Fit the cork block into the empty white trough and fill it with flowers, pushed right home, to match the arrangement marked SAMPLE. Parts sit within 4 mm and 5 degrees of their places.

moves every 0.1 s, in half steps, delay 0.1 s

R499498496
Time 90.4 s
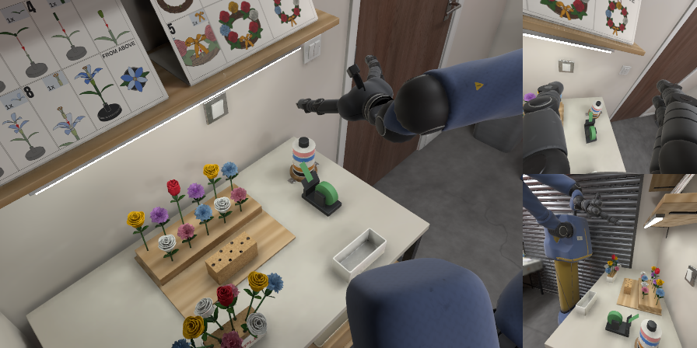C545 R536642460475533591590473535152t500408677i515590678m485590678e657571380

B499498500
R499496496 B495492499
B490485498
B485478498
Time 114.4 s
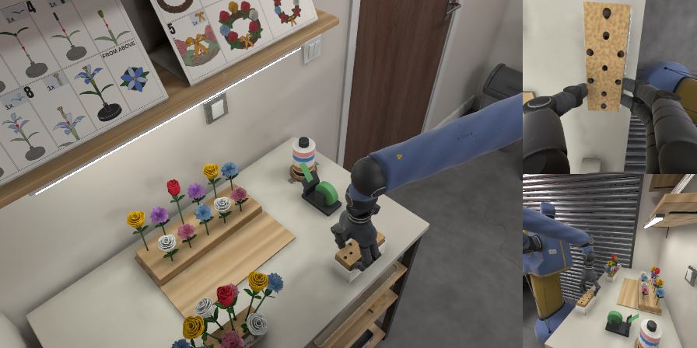C545 R551765427502600502563500422050t500454676i515526678m485526677e650638432

hold
hold
hold
hold
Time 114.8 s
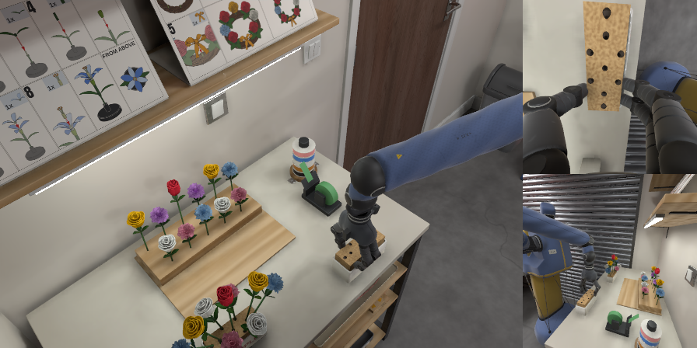C545 R551765427503600502563500422050t500454676i515526678m485526677e650638432

hold
R500498498500500500500t500515498i500488496m500489497
R500496498t500503500i500498500m500498500
Rt500499500i500501500m500501500
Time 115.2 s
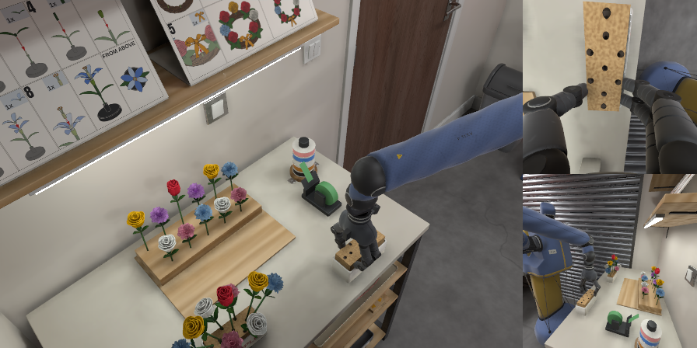C545 R551765427502600501563499422050t500453676i515526678m485526677e650638432

Rt500498500i500503500m500503500
Rt500497500i500503500m500503500
Rt500495500i500509500m500509500
Rt500494500i500515500m500515500
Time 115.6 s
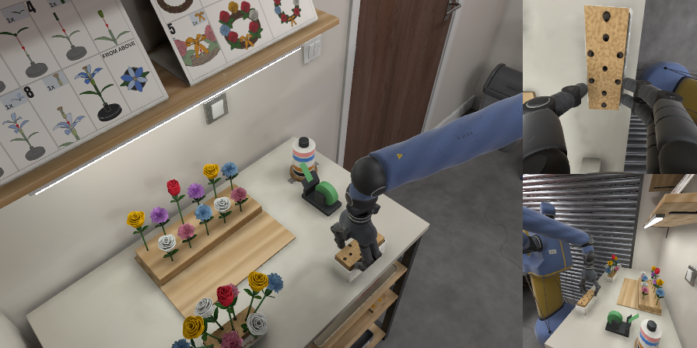C545 R551764427503600502563500422057t500450676i515530678m485530678e650638432

Rt500498500
Rt500502500
Rt500505500i500504500
Rt500506500
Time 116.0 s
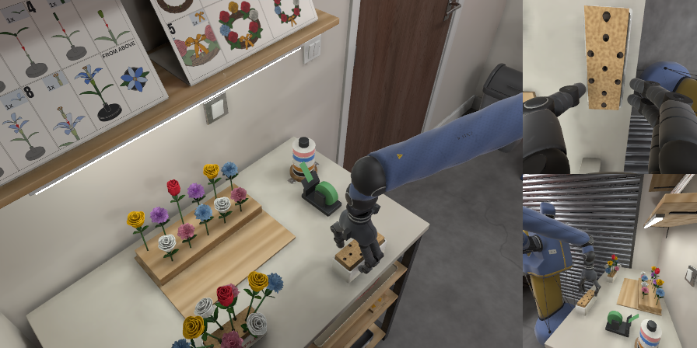C545 R551764427503600502563500422073t500448676i515543678m485543678e650638432

Rt500505500
R499494496
R499480496t500503500
R498462498
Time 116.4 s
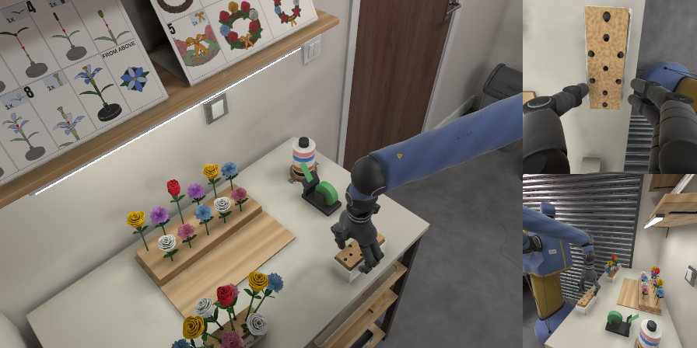C545 R551764427503600502563500422069t500453677i515544678m485544678e650638432

R492452499499502504500t500501500
R480452500496504509500
R460444509493508515500e527496497
R444432518490512523500i500499500e533500498
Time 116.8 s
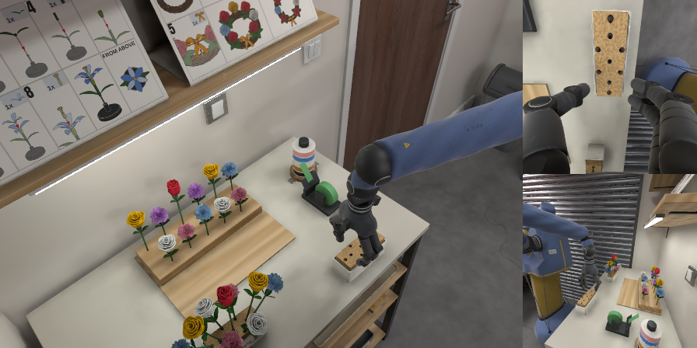C545 R547754428497600500561501421067t500454677i515544678m485544678e653635431

R435432525489516528500t500505499i500496499m500496500
R432442528488516530500t500502500i500498500m500498500
R435454533488516532500t500507499i500495499m500495500
R434462539488516534500t500499500i500500501m500500501
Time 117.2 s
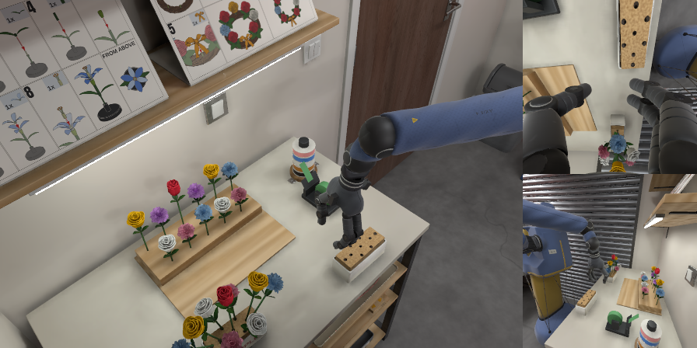C545 R532740434477597493551506414062t500457676i515542678m485542678e660636431

R436472541488516532500m500501500e534554516
R435480543488516532500i500502500e529556518
R439488544488518534500m500501500e531566518
R441494546488518534500
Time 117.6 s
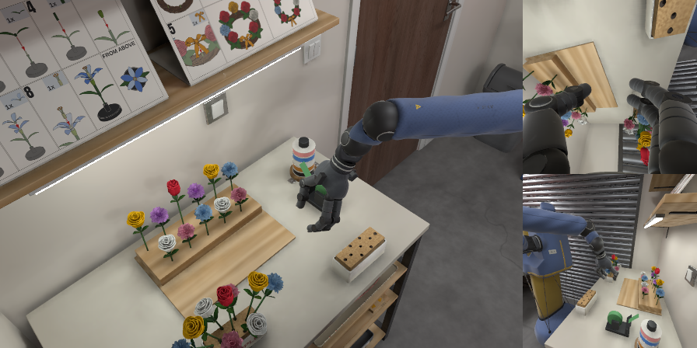C545 R518735444454588488538507408063t500456676i515542678m485542678e665646434

R444502549488516534500
R444506551490516535500
R444514553490518535500
R443520555488518534500e511586516
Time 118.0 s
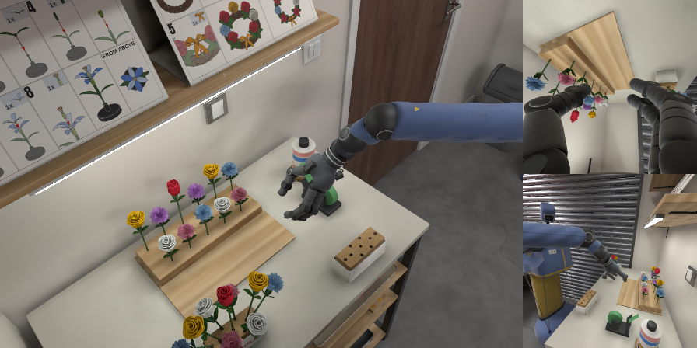C545 R504735455433573487525506403064t500456676i515542678m485542678e669661438

R444526559488518534500
R444532559488518534500
R444540563490516535500
R443548565490516533500
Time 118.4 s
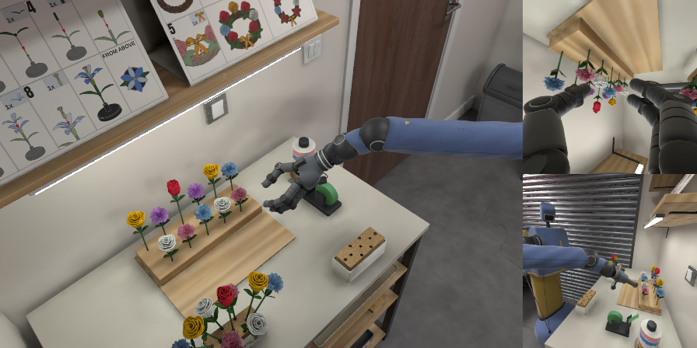C545 R491741469416554490512500401064t500456676i515542678m485542678e669679441

R449546556491514527500e472588509
R458540543494512521500
R467526523497508514500
R477518506
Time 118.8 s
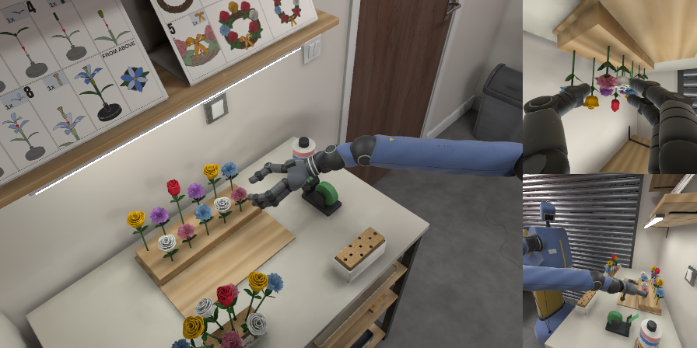C545 R481750481408539495504495400064t500456676i515542678m485542678e663696443

R486506497
R495502495500502502500
hold
hold
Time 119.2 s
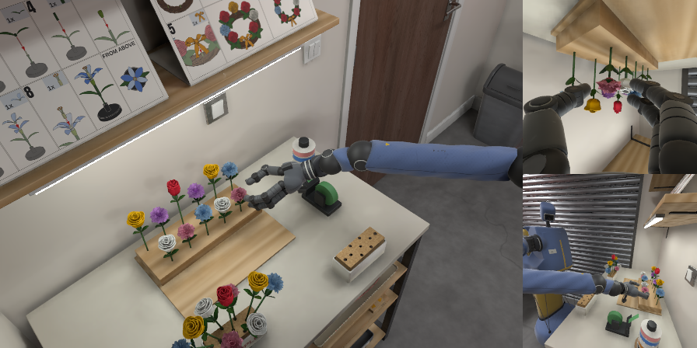C545 R478751481407537496502494400064t500456676i515542678m485542678e660700443

hold
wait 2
R487500496
R474502495
R469506494
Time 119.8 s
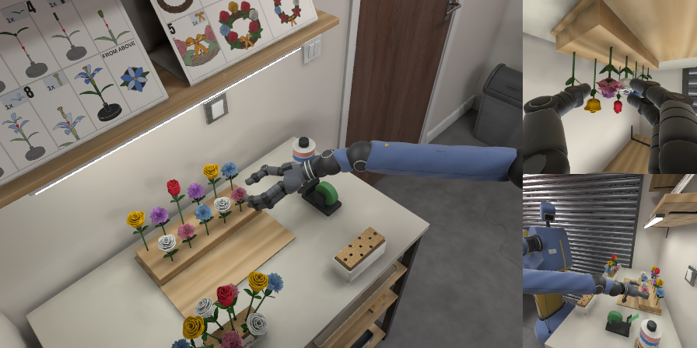C545 R477752481407537496502495400064t500456676i515542678m485542678e659700443

R468508496t500504500i500496500m500496500
R470508495i500495500m500495500
R476506496t500504500m500495500
R489504496t500504500i500495500m500495500
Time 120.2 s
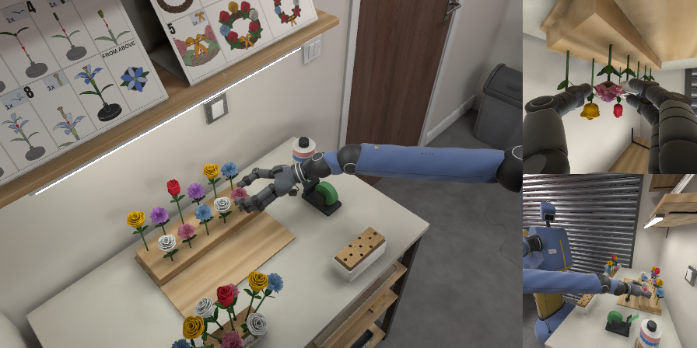C545 R470754480407537496503494400059t500459676i515540678m485540678e653702444

Rt500504500i500495500m500495500
Rt500504500m500495500
Rt500504500i500495500m500495500
R498496498t500504500i500495500m500495500
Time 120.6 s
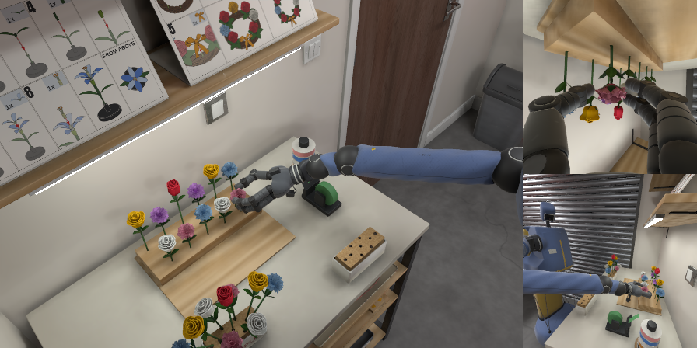C545 R469755480407537496502495400049t500463676i515535678m485534678e652703444

Rt500499500m500500499
Rt500502500i500499500m500498499
Rt500507498i500497499m500494498
Rt500512497i500494498m500491498
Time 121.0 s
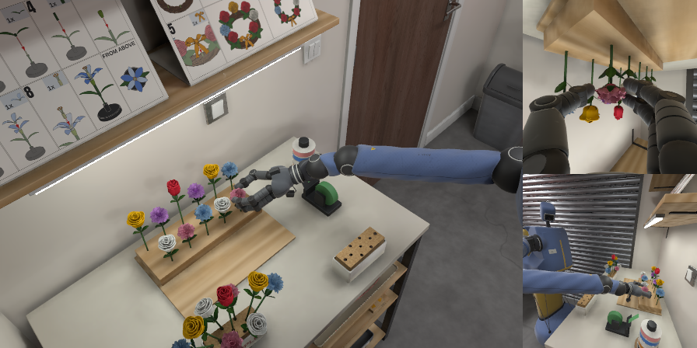C545 R469755480407537496502495400047t500463677i515532678m485533678e651703444

Rt500512497i500493498m500490498
Ri500493498m500490498
Rt500511498
R499494496
R499480496i500494499
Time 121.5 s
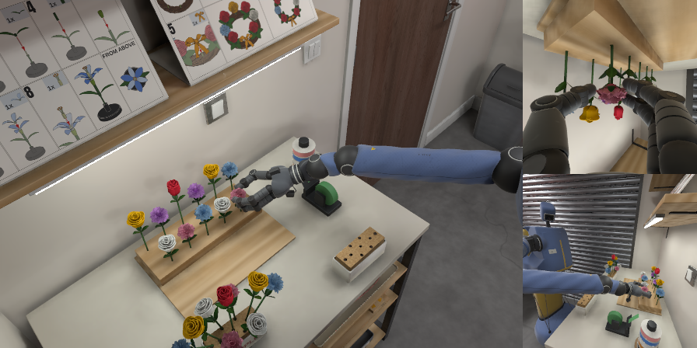C545 R469754480407537496502495400043t500465676i515530677m485532678e651703444

R499462496e498480502
R501454496
R503452496
R513460496
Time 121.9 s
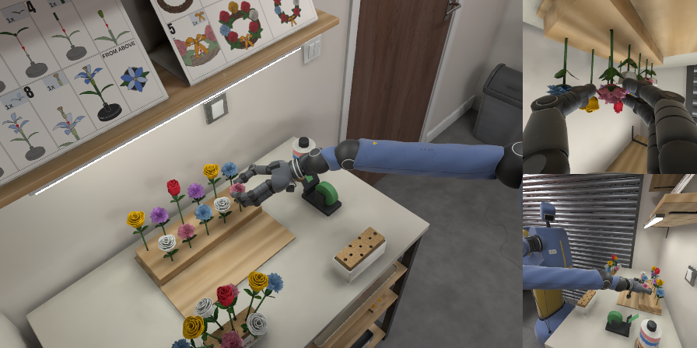C545 R469747480407537496502495400043t500466676i515530678m485532678e652699444

R527468495498502498500
R552468491494504497500
R574462487491506496500
R588462484489508494500
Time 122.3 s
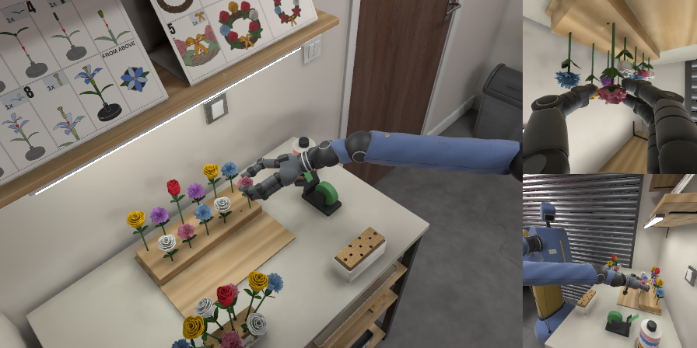C545 R478740479408538497500492400042t500466676i515529677m485533678e659695444

R593462480485508491500e586470485
R593466480483508491500e582472483
R595470479483510491500e588476477
R598472477484510489500e584482475
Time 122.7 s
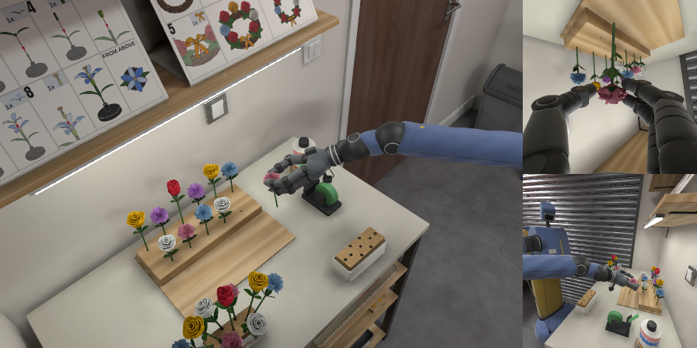C545 R502732475410543501490480403042t500466676i515529677m485533678e684687439

R598478475482510489500e580486472
R596476475481510490500
R596486473481510490500
R597490471483510491500
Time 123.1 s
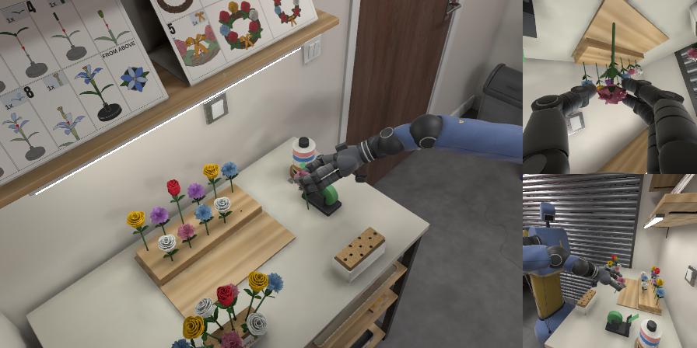C545 R521728471413549502481470407042t500466676i515529677m485533678e698685434

R598496467486508489500
R594504464485508491500e579498458
R592514462487508494500e576500453
R581528460493504495500
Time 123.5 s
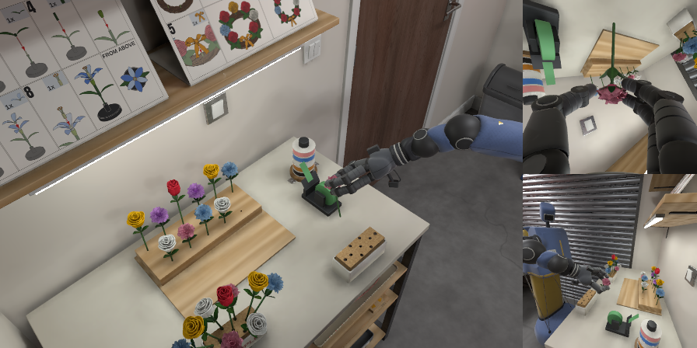C545 R543729464416554503472461412042t500466676i515529677m485533678e716685424

R562538461
R536536470
R514528478
R503516486
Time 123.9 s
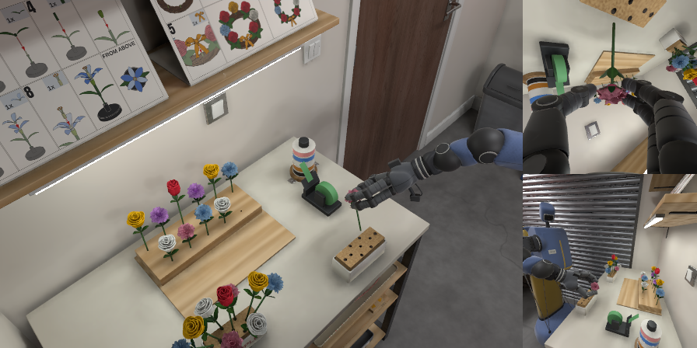C545 R555736457417556503470460414042t500466676i515529677m485533678e729688416

hold
hold
R500496498
hold
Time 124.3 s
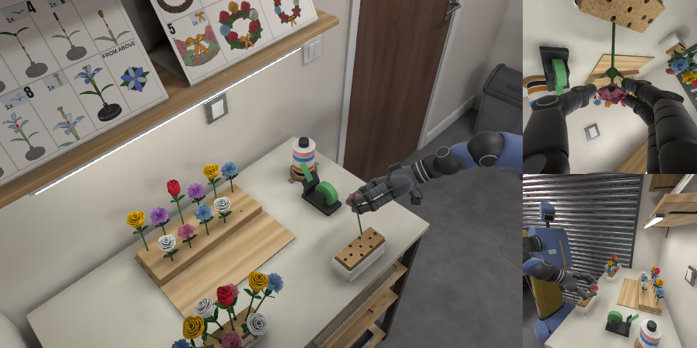C545 R555738456417556503470460414042t500466676i515529677m485533678e730688416

hold
hold
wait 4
R496500497500502502500
R496504497499502506500
